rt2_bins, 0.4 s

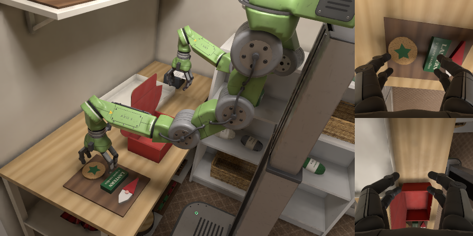R 428 -292 202, 0 0 -100, -100 2 0, 59, tips 18 -38 147, 18 38 146, -18 38 146, -18 -38 146. L 511 259 84, 0 0 -100, -100 -8 0, 97, tips 19 56 146, 18 -56 147, -18 -56 147, -18 56 147. Base. Camera 43 831 854, 25 -77 -59, -91 -39 13

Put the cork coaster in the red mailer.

0 128 128 128 128 128 128 134 128 128 128 128 128 128 128 128 128 128 128 128 141 126 125 128 129 26 57 128 128 128 128 128 128 128 128 128 128 128 128 128 128 128
